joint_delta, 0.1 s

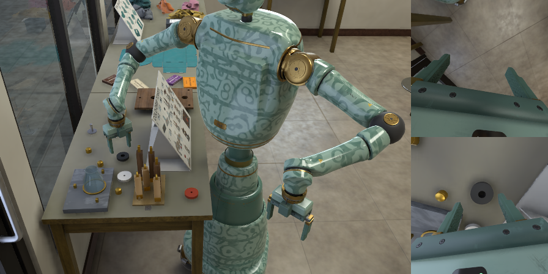R joints 25 63 -53 102 82 -84 -20, 347 -376 66, 0 0 -100, -98 19 0, 70. L joints 21 79 -41 115 98 -89 59, 330 421 174, 0 0 -100, 0 100 0, 110. Torso joints 450. Base. Camera 1098 742 1051, -62 -53 -58, -66 75 3

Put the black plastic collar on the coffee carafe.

R492493497489486515481500 B500500500
